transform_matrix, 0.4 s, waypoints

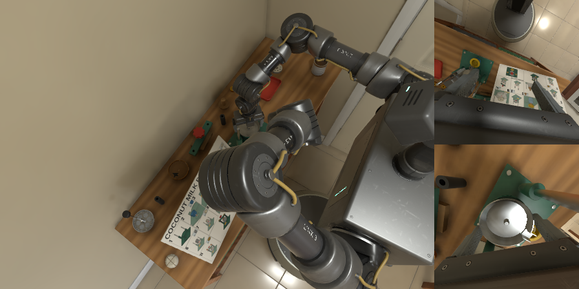R 521 -142 944, 0 0 -100, -74 -67 0, 103. L 325 25 1207, 0 0 -100, -10 100 0, 110. Base. Camera 256 344 1993, 30 -30 -91, -86 -50 -11
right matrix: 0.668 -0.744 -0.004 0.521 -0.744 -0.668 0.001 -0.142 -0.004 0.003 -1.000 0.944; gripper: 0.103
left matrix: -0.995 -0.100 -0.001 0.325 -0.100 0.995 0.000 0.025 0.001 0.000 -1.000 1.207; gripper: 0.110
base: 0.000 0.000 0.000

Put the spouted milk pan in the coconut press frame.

right matrix: 0.665 -0.747 0.003 0.520 -0.747 -0.665 0.001 -0.142 0.002 -0.003 -1.000 0.942; gripper: 0.097
left matrix: -0.995 -0.100 -0.001 0.325 -0.100 0.995 0.000 0.025 0.001 0.000 -1.000 1.206
